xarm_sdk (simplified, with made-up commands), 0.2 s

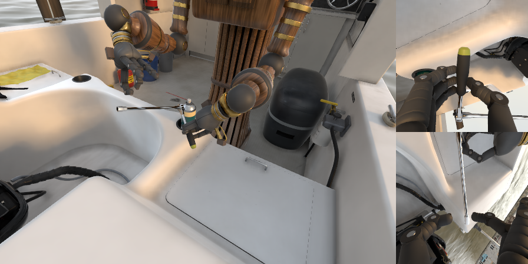R 537 -107 760, 40 57 -72, 9 76 65, 32, tips 0 -26 129, 23 103 129, 0 24 130, -23 103 129. L 460 51 627, 4 -64 -77, 89 -32 32, 13, tips 0 15 144, 23 -17 146, 0 -15 146, -23 -16 146. Camera 889 308 1041, -68 -35 -64, -51 86 7
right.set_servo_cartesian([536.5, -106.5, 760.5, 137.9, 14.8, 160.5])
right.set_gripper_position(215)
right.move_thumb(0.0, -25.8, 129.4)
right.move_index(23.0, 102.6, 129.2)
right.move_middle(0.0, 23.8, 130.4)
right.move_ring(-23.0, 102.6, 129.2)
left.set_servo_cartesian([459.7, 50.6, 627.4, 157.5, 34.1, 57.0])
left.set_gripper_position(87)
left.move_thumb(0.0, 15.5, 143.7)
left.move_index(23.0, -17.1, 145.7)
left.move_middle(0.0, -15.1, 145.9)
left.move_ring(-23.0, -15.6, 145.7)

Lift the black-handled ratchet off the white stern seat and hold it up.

right.set_servo_cartesian([537.6, -101.7, 761.5, 138.6, 16.5, 162.7])
right.set_gripper_position(211)
right.move_thumb(0.0, -26.1, 129.2)
right.move_index(23.0, 101.9, 129.3)
right.move_middle(0.0, 23.9, 130.3)
right.move_ring(-23.0, 101.9, 129.3)
left.set_servo_cartesian([454.1, 35.4, 630.7, 157.2, 36.1, 59.3])
left.set_gripper_position(0)
left.move_thumb(0.0, -17.0, 124.2)
left.move_index(23.0, 0.8, 138.9)
left.move_middle(0.0, 4.8, 137.0)
left.move_ring(-23.0, 3.2, 137.7)
